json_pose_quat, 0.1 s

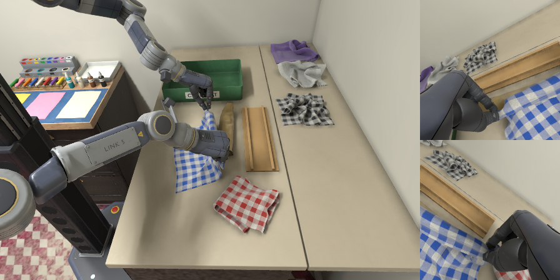R 571 -97 89, 12 19 -98, 97 18 15, 0, tips 11 41 125, 17 50 125, 6 45 62, -11 43 56, -22 42 51. L 527 123 104, 18 -12 -98, -97 -18 -16, 0, tips 14 -39 125, 17 -52 126, 7 -45 63, -10 -43 56, -22 -42 51. Base. Camera 602 -599 641, -8 71 -70, 100 4 -7
{"right": {"position": [0.571, -0.097, 0.089], "rotation": [0.014, -0.629, -0.769, -0.109], "gripper": 0.000, "thumb": [0.011, 0.041, 0.125], "index": [0.017, 0.050, 0.125], "middle": [0.006, 0.045, 0.062], "ring": [-0.011, 0.043, 0.056], "little": [-0.022, 0.042, 0.051]}, "left": {"position": [0.527, 0.123, 0.104], "rotation": [0.014, -0.762, 0.638, -0.109], "gripper": 0.000, "thumb": [0.014, -0.039, 0.125], "index": [0.017, -0.052, 0.126], "middle": [0.007, -0.045, 0.063], "ring": [-0.010, -0.043, 0.056], "little": [-0.022, -0.042, 0.051]}, "base": [0.000, 0.000, 0.000]}

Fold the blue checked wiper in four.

{"right": {"position": [0.571, -0.098, 0.083], "rotation": [0.024, -0.631, -0.769, -0.100], "gripper": 0.001, "thumb": [0.021, 0.080, 0.103], "index": [0.025, 0.014, 0.101], "middle": [0.006, 0.044, 0.063], "ring": [-0.011, 0.044, 0.055], "little": [-0.021, 0.041, 0.052]}, "left": {"position": [0.530, 0.124, 0.096], "rotation": [0.001, -0.763, 0.638, -0.103], "thumb": [0.020, -0.081, 0.102], "index": [0.026, -0.013, 0.101], "middle": [0.007, -0.044, 0.063], "little": [-0.021, -0.041, 0.052]}}
